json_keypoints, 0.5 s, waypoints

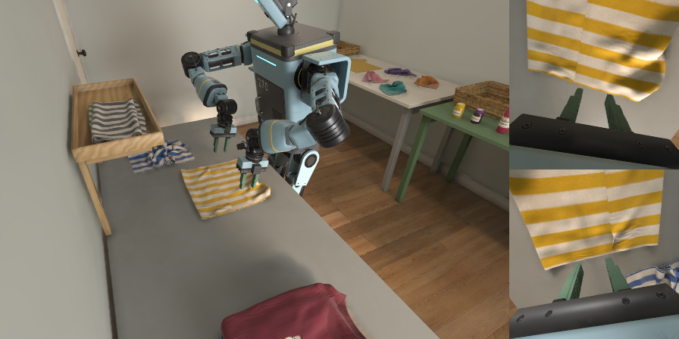R 315 -42 888, 21 1 -98, 98 2 21, 41. L 319 272 890, 21 0 -98, -98 0 -21, 40. Base. Camera 715 1145 1611, -36 -75 -56, -90 44 0
{"right": {"points": [290.0, -43.0, 1005.6, 285.9, -42.0, 881.9, 345.0, -41.1, 894.7]}, "left": {"points": [293.6, 272.6, 1007.3, 289.6, 272.0, 883.6, 348.6, 272.2, 896.4]}, "base": [0.0, 0.0, 0.000]}

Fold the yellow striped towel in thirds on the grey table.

{"right": {"points": [231.2, -42.0, 1005.9, 204.6, -41.4, 885.0, 265.1, -40.5, 886.8]}, "left": {"points": [234.0, 260.1, 1006.9, 208.2, 259.8, 885.9, 268.6, 259.9, 888.1]}, "base": [0.1, 0.0, 0.000]}
